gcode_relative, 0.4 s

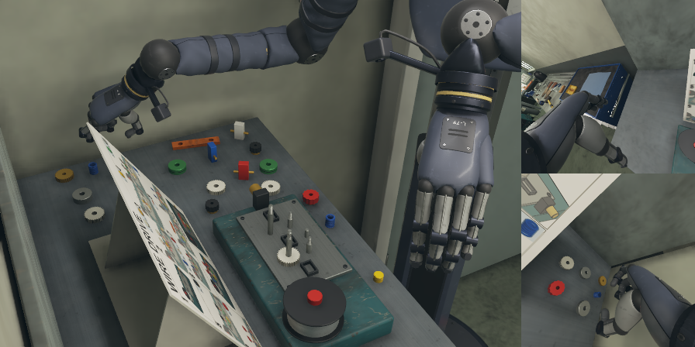R 144 -679 1002, -28 -17 -95, 53 -85 0, 29, tips 16 16 107, 16 77 108, 6 43 74, -10 40 66, -21 39 59. L 502 -78 1239, 0 0 -100, -100 0 0, 96, tips 15 12 123, 21 -106 124, 4 -106 125, -13 -107 122, -28 -104 102. Camera 1074 -125 1739, -76 -20 -62, -26 97 0

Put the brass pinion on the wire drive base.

T1 G91 G1 X-3.5 Y-84.4 Z-43.4 A-1.6 B2.6 C-14.0 S29.1
